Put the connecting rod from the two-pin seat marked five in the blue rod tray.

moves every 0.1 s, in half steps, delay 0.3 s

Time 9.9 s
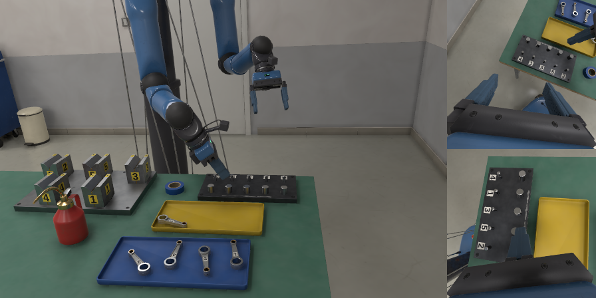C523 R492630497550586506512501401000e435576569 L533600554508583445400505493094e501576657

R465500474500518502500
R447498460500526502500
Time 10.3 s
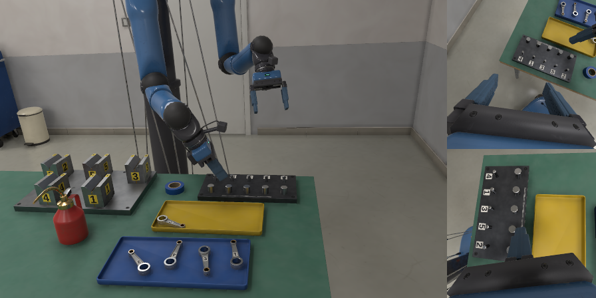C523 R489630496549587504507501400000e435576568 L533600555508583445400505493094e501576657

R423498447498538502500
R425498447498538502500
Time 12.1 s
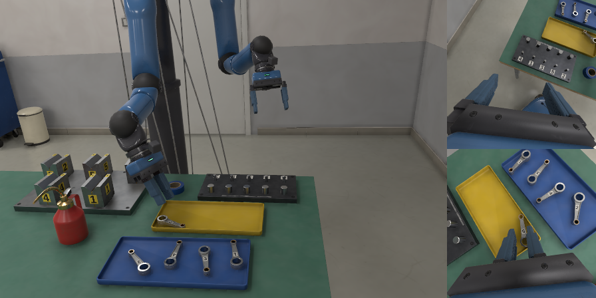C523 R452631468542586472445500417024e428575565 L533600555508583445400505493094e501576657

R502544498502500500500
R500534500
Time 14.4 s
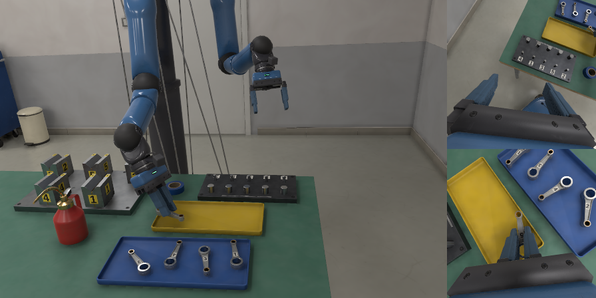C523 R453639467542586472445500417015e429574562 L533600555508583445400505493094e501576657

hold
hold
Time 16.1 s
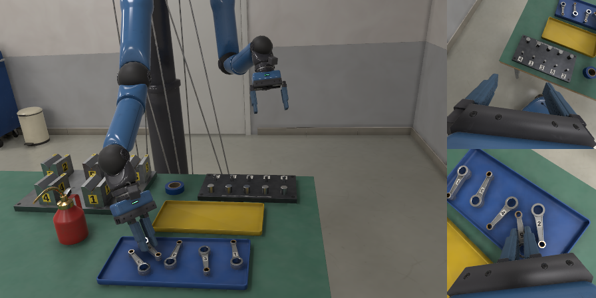C523 R444646437533587463424501435015e427560531 L533600555508583445400505493094e501576657

R500500502500500500515
hold
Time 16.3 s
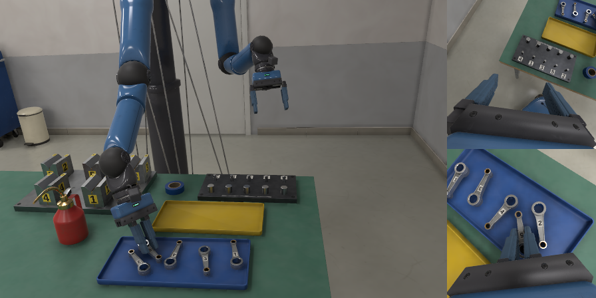C523 R444647437533587463424501435015e427559530 L533600555508583445400505493094e501576657

hold
hold
R500496500
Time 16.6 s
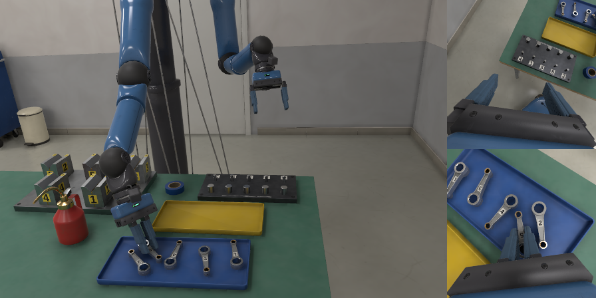C523 R444647438533587463424501435015e427559530 L533600555508583445400505493094e501576657

R500480498
R500458502
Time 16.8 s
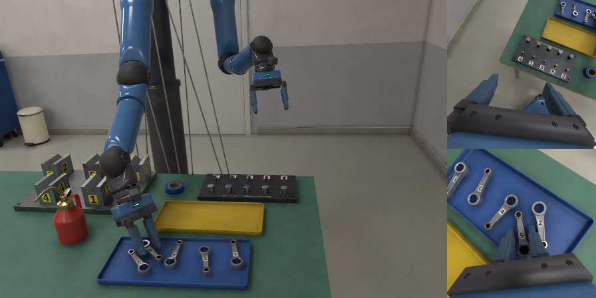C523 R444647438533587462424500435030e427559531 L533600555508583445400505493094e501576657

R498436514
R497424529
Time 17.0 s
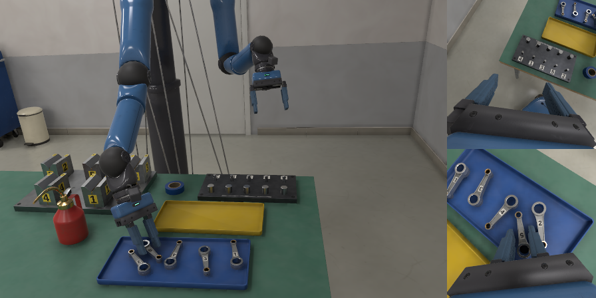C523 R444646437533587463424501435030e427559531 L533600555508583445400505493094e501576657

R495422545
R495428559
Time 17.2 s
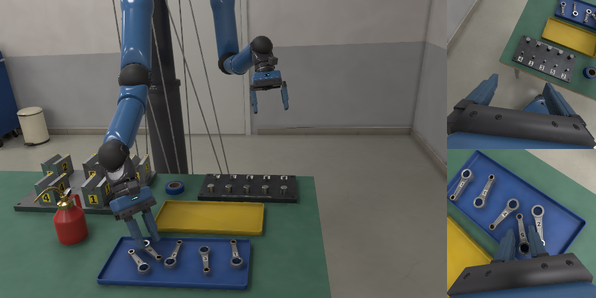C523 R444641438533587463424500435030e427562534 L533600554508583445400505493094e501576657

R496446553
R497466539
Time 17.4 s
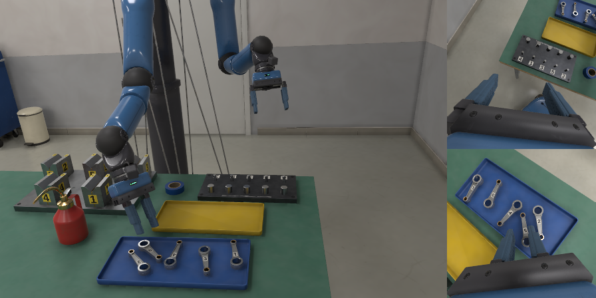C523 R444632442532587462424500435030e427566541 L533600555508583445400505493094e501576657

R496484521
R499496506
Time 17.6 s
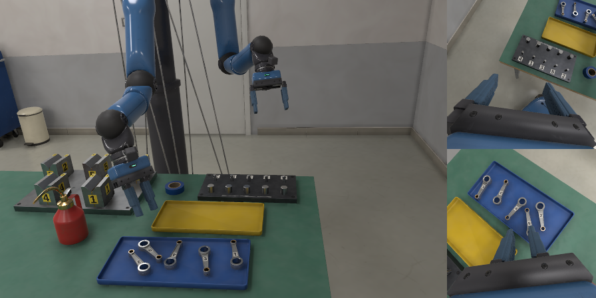C523 R443624449532587462424500435030e427570549 L533600555508583445400505493094e501576657

hold
hold
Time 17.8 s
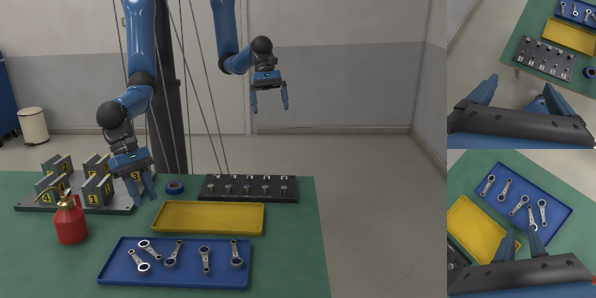C523 R443621452532587462424500435030e427572554 L533600555508583445400505493094e501576657

hold
hold
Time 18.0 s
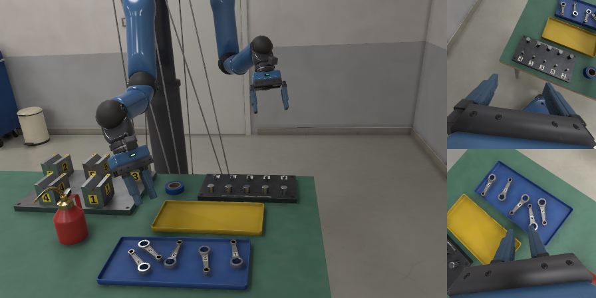C523 R443621452533587462424500435030e427572554 L533600555508583445400505493094e501576657

hold
hold
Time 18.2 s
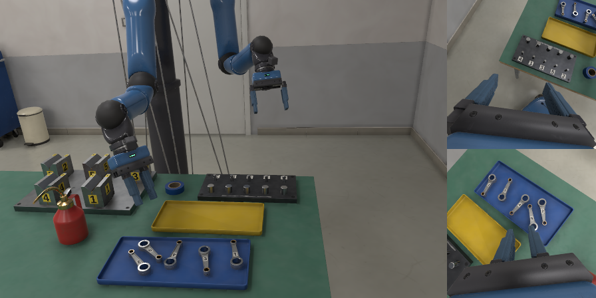C523 R443621452533587463424501435030e427572554 L533600555508583445400505493094e501576657

hold
hold
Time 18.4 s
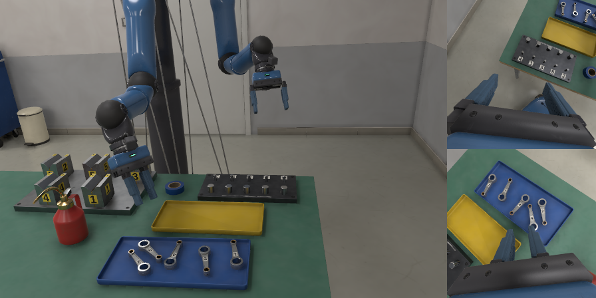C523 R443621452533587463424501435030e427572554 L533600555508583445400505493094e501576657

hold
hold
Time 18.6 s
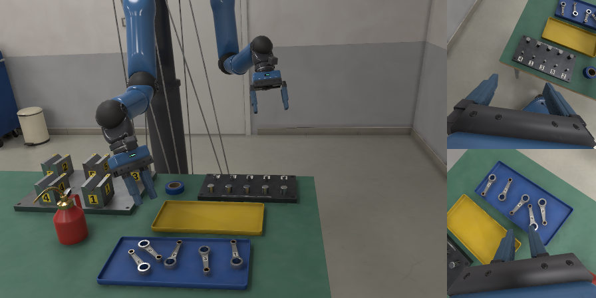C523 R443621452533587463424501435030e427572554 L533600555508583445400505493094e501576657

hold
hold
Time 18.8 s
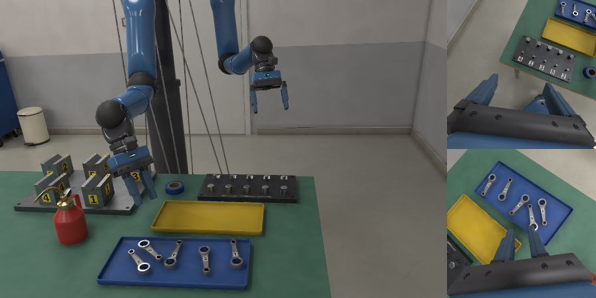C523 R443621452533587463424501435030e427572554 L533600555508583445400505493094e501576657

hold
hold
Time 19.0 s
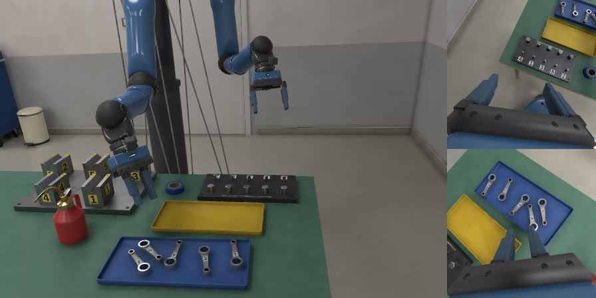C523 R443621452533587463424501435030e427572554 L533600555508583445400505493094e501576657

hold
hold
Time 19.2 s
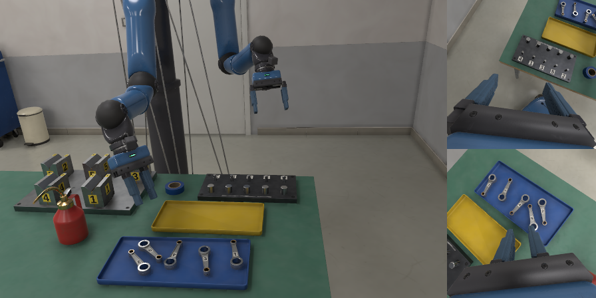C523 R443621452533587463424501435030e427572554 L533600555508583445400505493094e501576657

done
